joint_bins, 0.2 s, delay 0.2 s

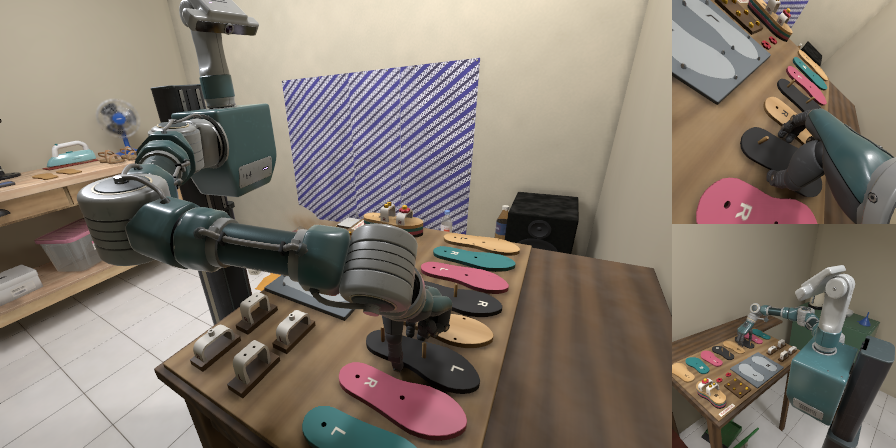R joints 81 52 -88 63 124 -73 -80, 600 -275 25, 1 1 -100, 13 99 1, 53, tips 15 10 125, 24 78 126, 6 78 125, -10 41 66, -22 39 60. Torso joints 633. Base. Camera 698 -644 390, -44 81 -39, 89 45 -9

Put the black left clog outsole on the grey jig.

130 129 129 130 127 126 130 85 129 135 127 128 124 128 128 126 127 128 128 127 129 128 127 128 128 128 128
